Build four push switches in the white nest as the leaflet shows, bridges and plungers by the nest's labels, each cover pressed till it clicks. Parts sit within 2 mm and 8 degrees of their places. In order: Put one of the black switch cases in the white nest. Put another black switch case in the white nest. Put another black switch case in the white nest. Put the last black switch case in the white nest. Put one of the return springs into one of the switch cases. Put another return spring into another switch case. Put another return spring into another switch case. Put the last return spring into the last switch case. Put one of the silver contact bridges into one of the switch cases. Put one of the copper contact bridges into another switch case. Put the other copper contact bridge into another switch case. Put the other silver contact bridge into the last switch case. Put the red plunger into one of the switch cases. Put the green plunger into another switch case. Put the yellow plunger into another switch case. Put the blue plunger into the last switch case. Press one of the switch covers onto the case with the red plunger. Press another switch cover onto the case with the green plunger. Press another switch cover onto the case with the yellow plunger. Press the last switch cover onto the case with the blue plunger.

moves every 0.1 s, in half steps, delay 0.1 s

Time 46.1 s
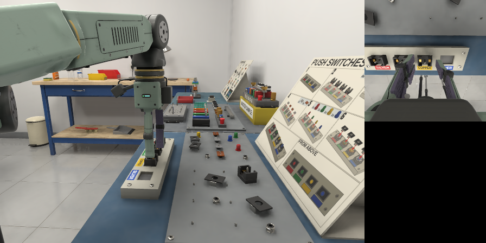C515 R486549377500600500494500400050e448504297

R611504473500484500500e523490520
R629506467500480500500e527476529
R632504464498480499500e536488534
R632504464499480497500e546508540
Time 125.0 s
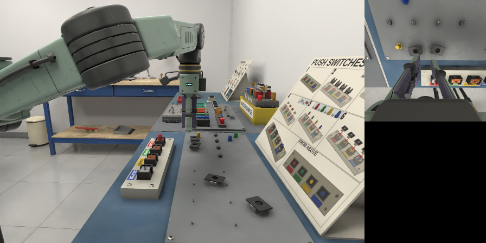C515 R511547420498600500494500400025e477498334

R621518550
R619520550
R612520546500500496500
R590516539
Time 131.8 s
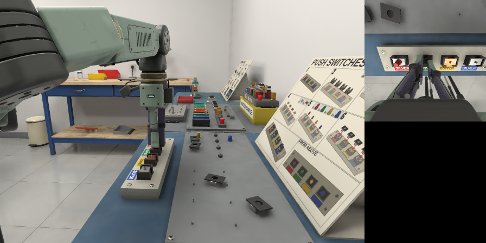C515 R485551393500600500493500400009e459500307

hold
hold
hold
hold
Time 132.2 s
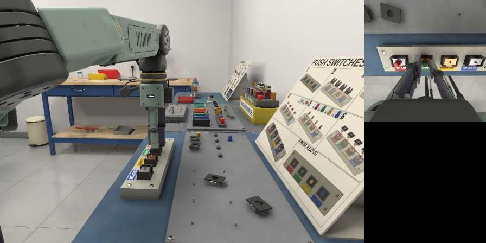C515 R485551393500600500493500400018e459500307

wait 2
R500492500
R502484501
R502478501
R504478505500498500507
R514484519500492500500
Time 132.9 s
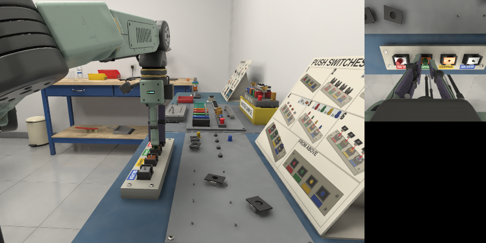C515 R485549394500600500493500400018e459499308

R528494541500486500500
R549500569500476500500
R564502591500468500500
R575506604500464500500
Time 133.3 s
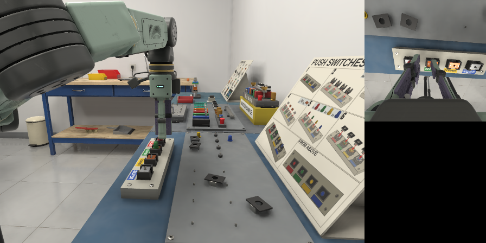C515 R489546399500600500500500400025e466498316

R576512607501462498500
R576518607501462498500
R572524600501464498500
R558526581501472498500
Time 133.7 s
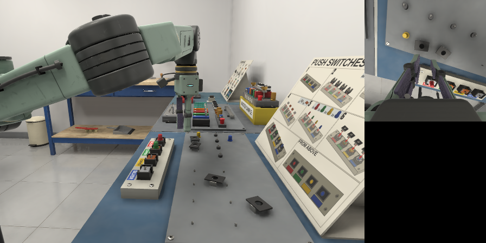C515 R505548421499600500526500403025e480501339

R539522556502480497500
R522514531
R509506509502496497500
R503504499
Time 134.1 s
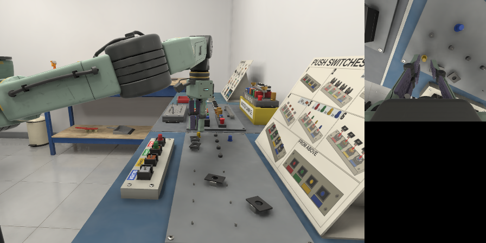C515 R515553436499600500543500410025e484504353

hold
R500500500500500500500
hold
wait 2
R502506501
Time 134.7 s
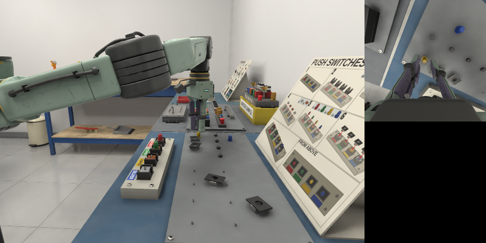C515 R516553436500600500544500410025e484504352

R501514503
R499520502
R499520502
R500514500
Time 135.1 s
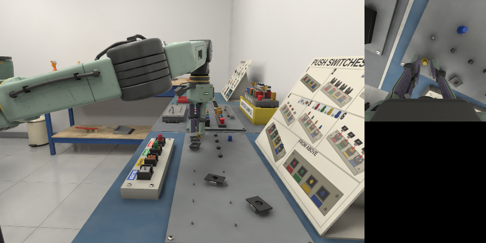C515 R516556436500600500544500410025e485506352

R500510500
hold
hold
R500500500500500500482
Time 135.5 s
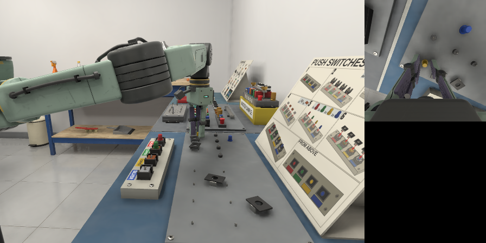C515 R516558437500600500544500410025e485507352

hold
hold
hold
hold
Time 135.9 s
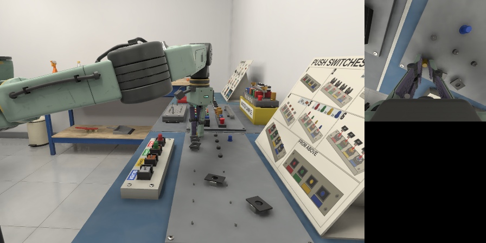C515 R516558437500600500544500410010e485507352

hold
hold
R500498500500500500497
hold
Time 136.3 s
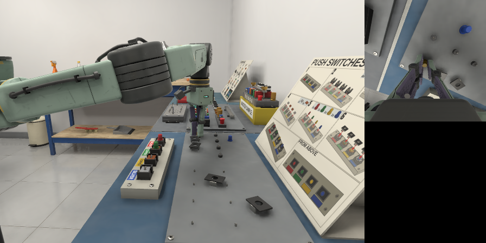C515 R516558437500600500544500410009e485507352

R500500500
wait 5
R500488500
R499474497
R492452486500504500500
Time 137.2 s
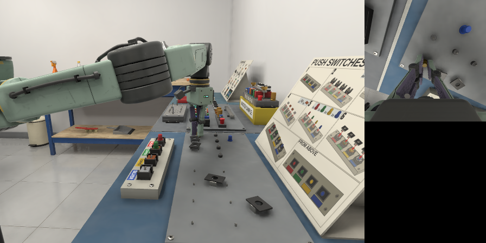C515 R516557436500600500544500410009e485506352

R483442470500508500500
R466456438500516500500
R452478409500524500500
R440494386500528500500
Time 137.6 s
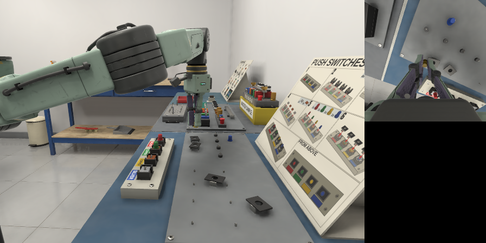C515 R512547430500600500539500408009e482501346

R434498376499532502500
R432500375499532502500e428492379
R432504372499532502500e416496380
R432506375498532503500e409504387
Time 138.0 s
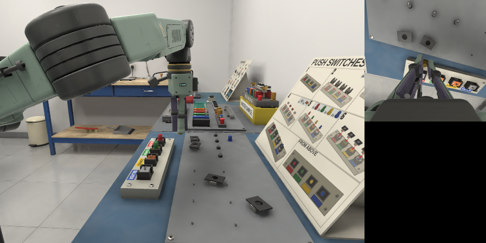C515 R499546406501600500518500402009e470499321

R438508385500530504500e408510403
R451508408500524504500
R465506435499516502500
R480506466499510502500
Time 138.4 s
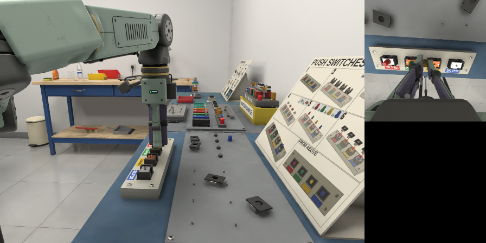C515 R488548384501600501499501400009e451501300

R492504486
hold
hold
hold
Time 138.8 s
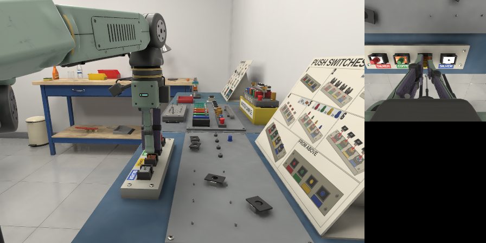C515 R484548378500600501493501400009e447502296

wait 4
R502502501
R502506501
R500510500
R500510500
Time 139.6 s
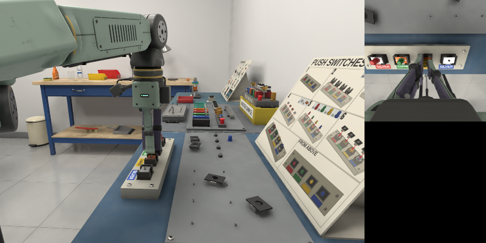C515 R484549378500600500493500400009e447502297

R500510500
R500508500
hold
R501502498
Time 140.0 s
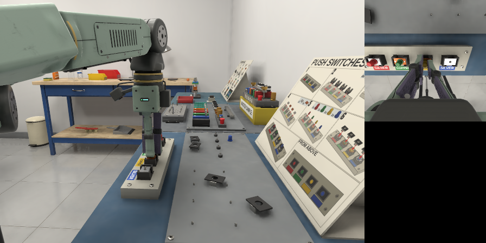C515 R484551378500600500493500400009e447503296

hold
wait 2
R499500502500500500509
hold
R500500500
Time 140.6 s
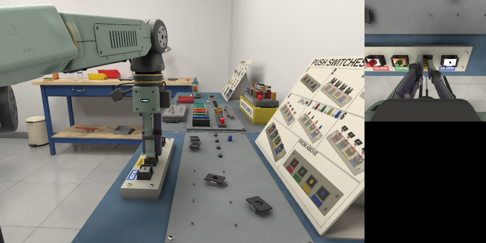C515 R484551378500600500493500400009e447503296

hold
hold
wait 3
R500494500
R500486500
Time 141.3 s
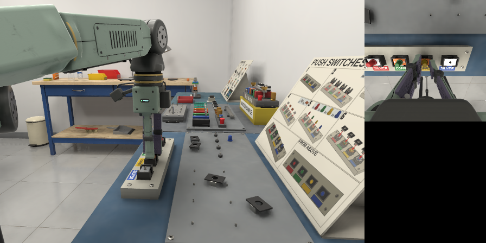C515 R484551378500600500493500400018e447503296

R502478501
R504476505500500500507
R516484516
R534494530
